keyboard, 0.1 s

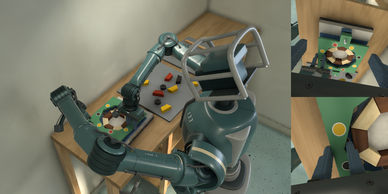R -61 1053 891, 0 100 -1, -83 1 56, 25. L -238 884 747, 17 96 23, -80 0 60, 110. Base. Camera 1139, 0 70 71, 100 0 0

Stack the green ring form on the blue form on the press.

R> f1 x25
